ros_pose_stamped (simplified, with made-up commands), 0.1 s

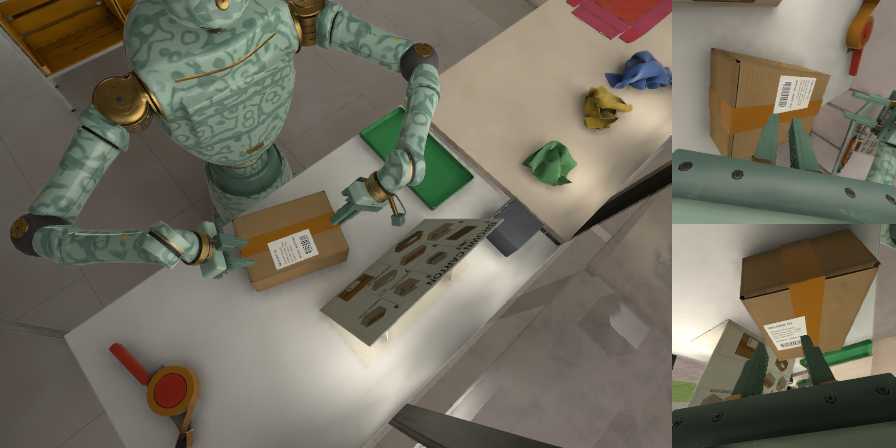R 474 -207 950, 16 55 -82, -96 28 0, 40. L 537 19 956, -18 -66 -73, -20 -70 68, 14. Base. Camera 793 -232 1765, -28 27 -92, 61 79 5
right_pose: {position: {x: 0.4739, y: -0.2075, z: 0.9501}, orientation: {x: -0.573, y: 0.763, z: 0.179, w: 0.241}}
right_gripper: {position: 0.0397}
left_pose: {position: {x: 0.5372, y: 0.0190, z: 0.9558}, orientation: {x: 0.921, y: -0.127, z: -0.046, w: 0.365}}
left_gripper: {position: 0.0140}
base: {forward: 0.0000, left: 0.0000, turn_left: 0.000}

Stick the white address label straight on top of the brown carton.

right_pose: {position: {x: 0.4640, y: -0.2411, z: 0.9822}, orientation: {x: -0.574, y: 0.762, z: 0.180, w: 0.240}}
left_pose: {position: {x: 0.5471, y: 0.0536, z: 0.9869}, orientation: {x: 0.921, y: -0.128, z: -0.047, w: 0.364}}
